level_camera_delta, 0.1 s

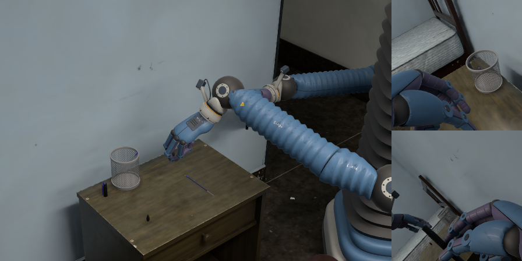R 187 977 1657, -17 -1 -98, -98 0 17, 6, tips 15 32 144, 24 53 143, 6 53 142, -10 36 58. L -25 976 1420, -20 95 25, 77 -1 64, 15, tips 15 -27 144, 24 -57 142, 6 -57 142, -9 -31 71. Camera 1560, 1 54 84, 100 -2 0

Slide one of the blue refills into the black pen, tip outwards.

R500500500500500500494t501514499i498492497m500493497r500500500 L529516496486498488499t500500500i500500500m500500499r500500499
